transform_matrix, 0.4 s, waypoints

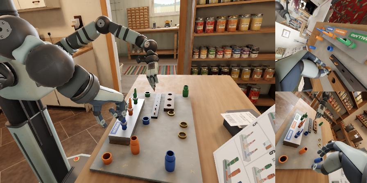R 562 -271 219, -2 2 -100, 58 81 0, 31, tips 12 18 104, 20 61 105, 5 62 105, -9 34 55. L 620 120 133, 21 0 -98, 1 100 0, 1, tips 12 -29 105, 13 -48 106, 5 -37 56, -8 -35 50. Base. Camera 717 -565 460, -23 86 -45, 97 22 -8
right matrix: -0.815 0.580 -0.015 0.562 0.580 0.815 0.015 -0.271 0.021 0.003 -1.000 0.219; gripper: 0.031; thumb: 0.012 0.018 0.104; index: 0.020 0.061 0.105; middle: 0.005 0.062 0.105; ring: -0.009 0.034 0.055
left matrix: -0.977 0.011 0.212 0.620 0.011 1.000 -0.001 0.120 -0.212 0.001 -0.977 0.133; gripper: 0.001; thumb: 0.012 -0.029 0.105; index: 0.013 -0.048 0.106; middle: 0.005 -0.037 0.056; ring: -0.008 -0.035 0.050
base: 0.000 0.000 0.000

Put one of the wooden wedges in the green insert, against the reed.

right matrix: -0.815 0.580 -0.015 0.563 0.580 0.815 0.015 -0.271 0.021 0.003 -1.000 0.219; thumb: 0.012 0.017 0.104; ring: -0.009 0.034 0.056
left matrix: -0.978 0.020 0.205 0.558 0.021 1.000 0.004 0.110 -0.205 0.008 -0.979 0.189; gripper: 0.000; thumb: 0.013 -0.036 0.103; index: 0.014 -0.040 0.104
